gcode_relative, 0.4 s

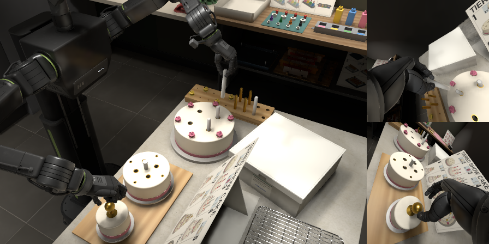R 501 -383 1058, 0 0 -100, 61 79 0, 44, tips 13 11 104, 20 67 105, 5 68 105, -8 34 56, -18 32 50. L 611 151 1193, 1 0 -100, -99 -14 -1, 6, tips 13 -29 104, 20 -46 105, 5 -49 106, -9 -36 47, -18 -35 43. Base. Camera 949 -733 1811, -37 64 -67, 88 48 -2

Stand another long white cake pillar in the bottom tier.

T1 G91 G1 X0.0 Y-0.3 Z-0.1
T2 G91 G1 X-57.1 Y-62.4 Z-29.9 A0.0 B-0.3 C-9.4 S0.0
